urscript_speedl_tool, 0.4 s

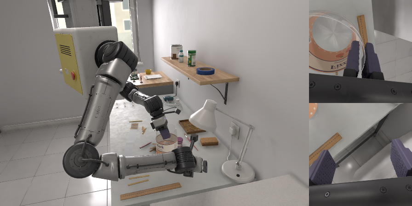R 135 562 677, 32 70 64, 93 -12 -34, 94. L 36 531 878, 35 91 -23, -13 -19 -97, 9. Base. Camera 791, -2 37 93, 100 4 0

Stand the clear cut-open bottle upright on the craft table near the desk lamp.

speedl(in_tool([0.000, 0.000, 0.000, 0.00, 0.00, 0.00]), a=5) # right
rq_move(0) # right
speedl(in_tool([0.008, 0.003, 0.037, 0.01, -0.01, 0.00]), a=5) # left
rq_move(234) # left
set_base([0.000, 0.000, 0.000])
